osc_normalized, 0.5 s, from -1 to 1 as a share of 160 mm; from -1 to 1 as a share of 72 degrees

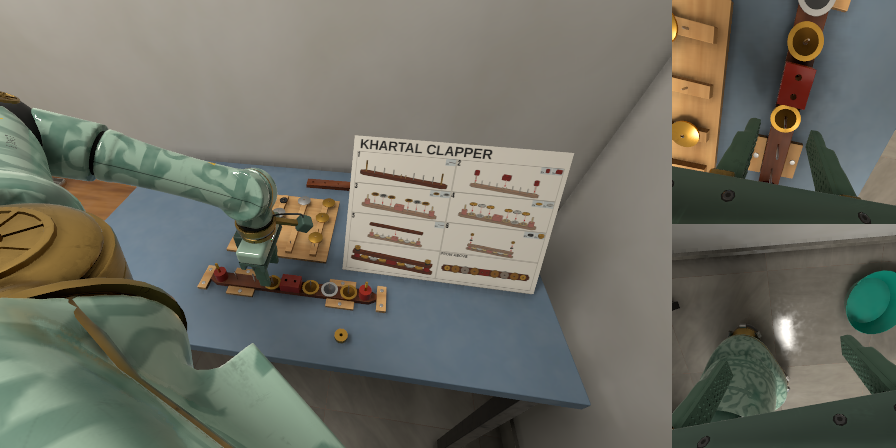R 47 -493 764, -1 0 -100, -72 -69 1, 110. L 292 412 884, 1 1 -100, -82 -57 -1, 47. Base. Head 43 46. Camera 116 55 1401, 51 48 -72, 68 -73 0

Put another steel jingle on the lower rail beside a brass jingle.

[0.000, 0.000, 0.000, 0.000, 0.000, 0.000, -1.00, 0.127, 0.310, 0.091, -0.003, 0.000, 0.233, 0.14, 0.000, 0.000, 0.000, 0.000, 0.000]
